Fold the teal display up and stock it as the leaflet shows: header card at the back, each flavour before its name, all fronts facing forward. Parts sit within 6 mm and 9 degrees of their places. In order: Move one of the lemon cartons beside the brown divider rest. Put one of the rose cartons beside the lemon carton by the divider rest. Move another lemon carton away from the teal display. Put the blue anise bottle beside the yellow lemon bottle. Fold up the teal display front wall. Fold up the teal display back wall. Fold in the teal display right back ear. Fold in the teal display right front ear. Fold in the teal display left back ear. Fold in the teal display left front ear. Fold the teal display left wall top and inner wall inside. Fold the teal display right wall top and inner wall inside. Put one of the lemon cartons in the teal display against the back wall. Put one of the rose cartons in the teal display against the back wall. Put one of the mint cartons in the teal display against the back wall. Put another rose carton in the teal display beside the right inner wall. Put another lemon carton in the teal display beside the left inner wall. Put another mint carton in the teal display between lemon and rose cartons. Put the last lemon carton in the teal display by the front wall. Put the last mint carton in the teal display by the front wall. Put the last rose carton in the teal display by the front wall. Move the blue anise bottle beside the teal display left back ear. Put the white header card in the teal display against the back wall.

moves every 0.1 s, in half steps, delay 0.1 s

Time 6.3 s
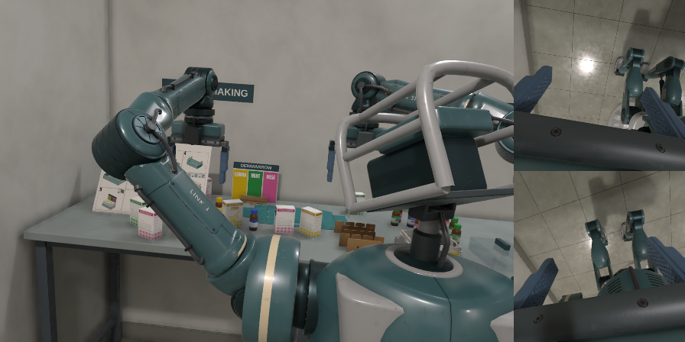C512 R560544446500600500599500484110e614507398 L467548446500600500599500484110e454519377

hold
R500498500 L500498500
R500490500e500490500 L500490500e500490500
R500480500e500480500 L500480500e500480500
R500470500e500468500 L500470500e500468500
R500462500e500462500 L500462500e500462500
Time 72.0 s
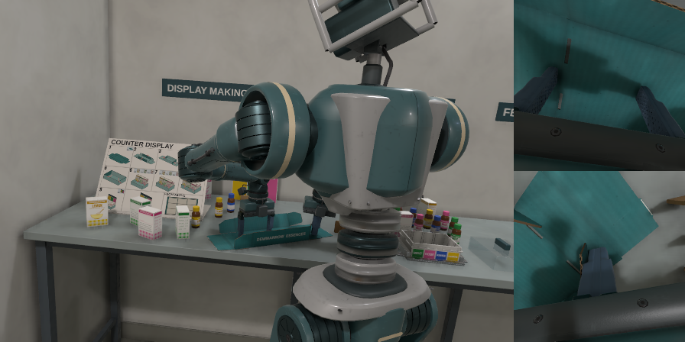C512 R557615545493599509599508492000e626521537 L505616533498600500589501546097e462545474

R438500499471500512500 L494520498
R442502482477498517500
R454502471486498520500
R474502475493500515500
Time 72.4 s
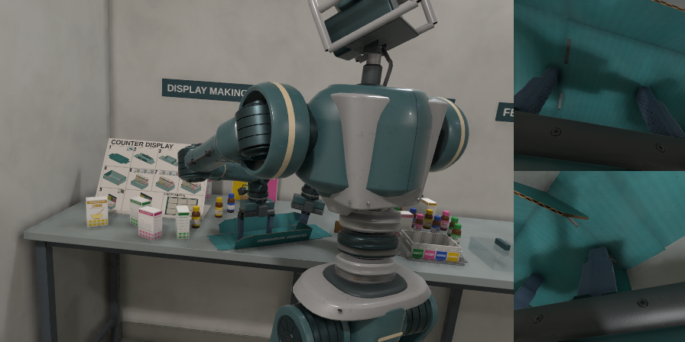C512 R546615544484598493598515491000e620524538 L505616533498600500589501546097e462545474

R482500487
R467496501
R448490511500498500540 L496514499497498503485
R454492516503488500540 L498488499499500502500
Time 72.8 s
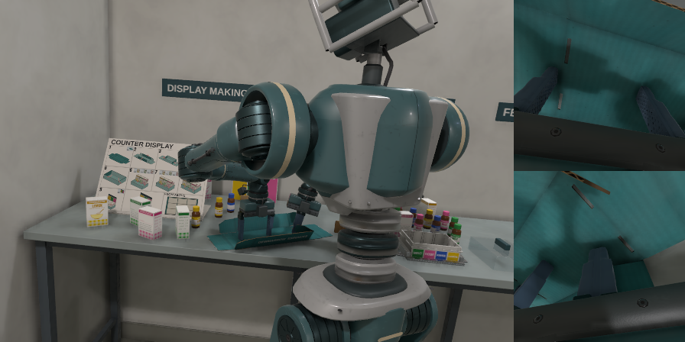C512 R539614541478597490597522491000e618526538 L505616533498600500589501546097e462545474

R473498516507478498540e465494504 L500454500499502502500
R491500508510468495540e470490504 L495422506500498500500
R497498500512460492540 L480418514501492498460
R500500500513458488540 L438448529503476500460
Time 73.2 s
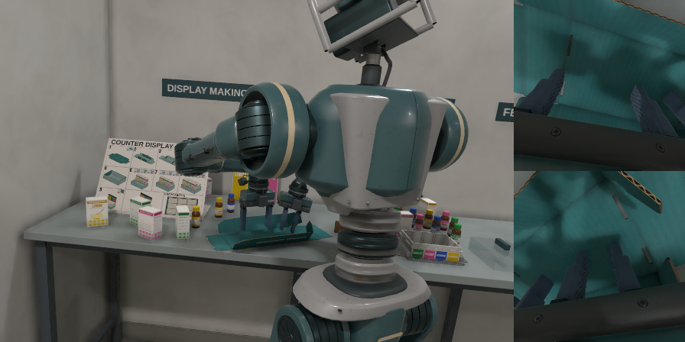C512 R534613543482598491598519509034e611525539 L505605533499600500589501546078e460541474

R499504502514458483540 L404476541502462501460
R499508502514464480534 L386492547503454503460
R500510500513470482500 L387494546503454503460
R503514500508482488500 L400496540503458503460
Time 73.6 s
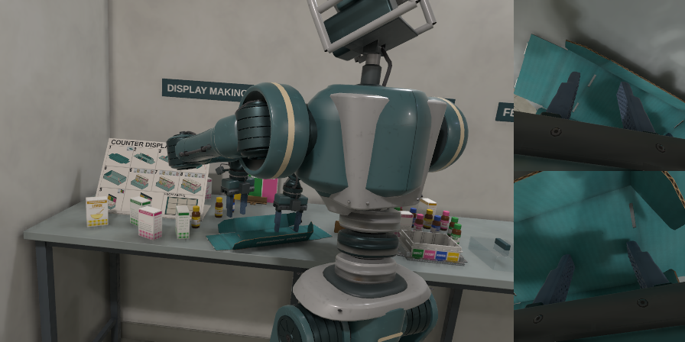C512 R533614543496600498592505538070e603524539 L485600542498600502573500568042e456537473

R502518501 L419496533503466503462e500486506
R498520499 L455498519502480501500
R498520499 L484498507
hold
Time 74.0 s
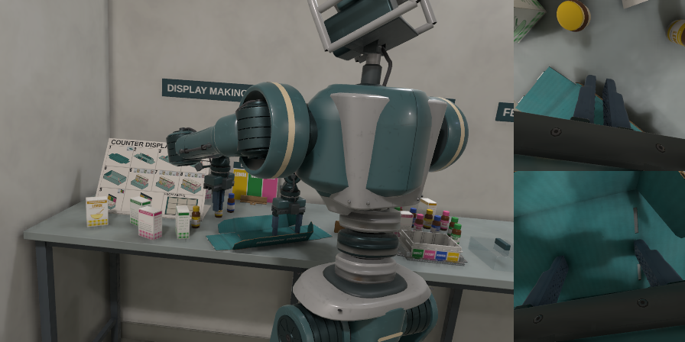C512 R533616543500600500590500543082e599524539 L471599547497600502557500582006e455534473

hold
hold
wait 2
R498516499 L497504503
hold
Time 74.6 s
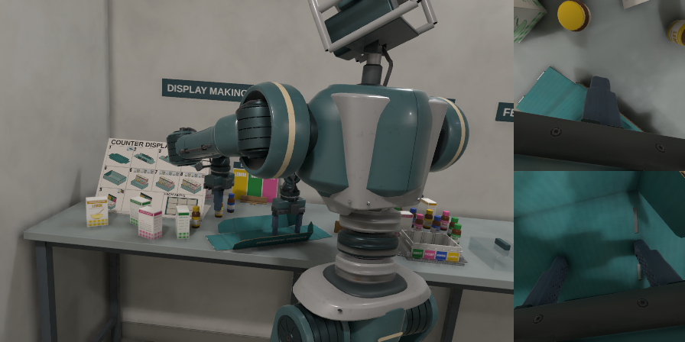C512 R533616543500600500590500543082e598525539 L471599547496600502558500582000e455534473

hold
L500502503
hold
L499510502
R498518499500500500500 L498548499
R498520499 L498584493498502499500
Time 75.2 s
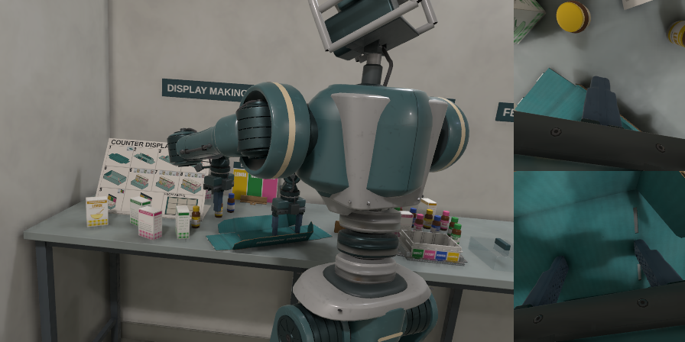C512 R533616543500600500590500543082e598525539 L471600547496600502558500582000e456535473

L509580471491502495500
L518550452481502492500
L523522446479500490500
L526508451481500492500
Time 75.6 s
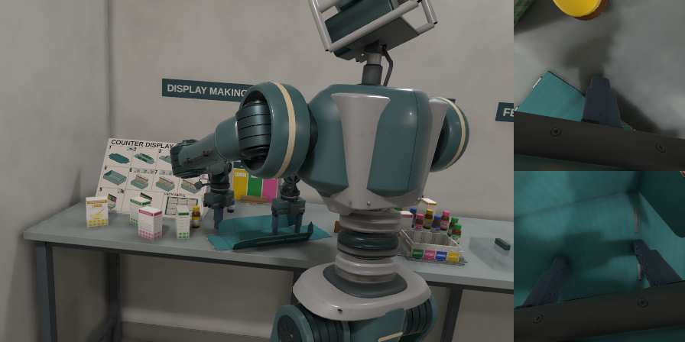C512 R533616543500600501590500543082e598525539 L473614540500600494559505581000e458542472

L531506455488500492500e483502486
L537508460497500495500
L543506468507498495500
L549500476515498492500
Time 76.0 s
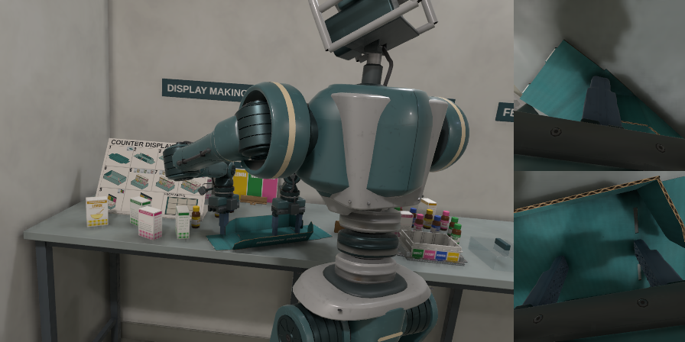C512 R533616543500600501590500543082e598525539 L480615531505599489559507581000e454543469

L556500490523498488500
L560500504527498487500
L556500521523500483500
L545502533514500480500
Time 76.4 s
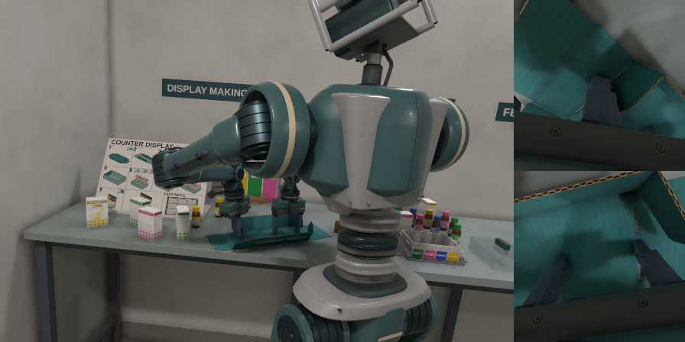C512 R533616543500600501590500543082e598525539 L492615529513599506558488581000e449546462

L528502532507500485500
L507500514501500496500
L474480481494500510500
L449460449488500524500
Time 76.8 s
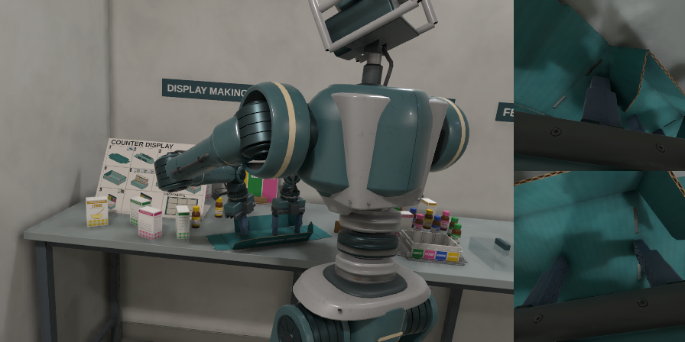C512 R533616543500600501590500543082e598525539 L497614533520598509557481580000e451548462

L447446426487500528500e454454477
L465444412486500525500e455456469
L492452398487500515500e460468463
L517466385486500507500
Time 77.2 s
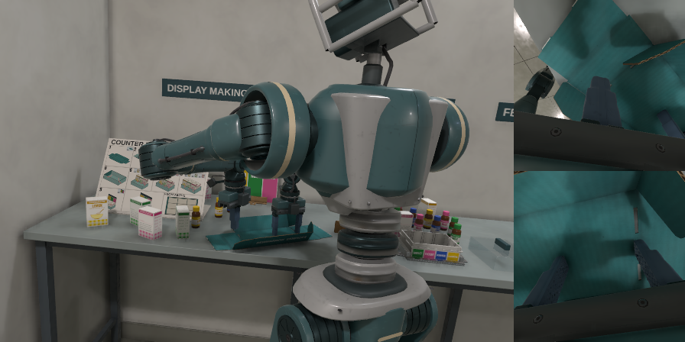C512 R533616543500600500590500543082e598525539 L488603517502600502558498581000e443541457

L532492383484500500500
L536520394486500498500
L523558436494500500500
L505582485506500505500
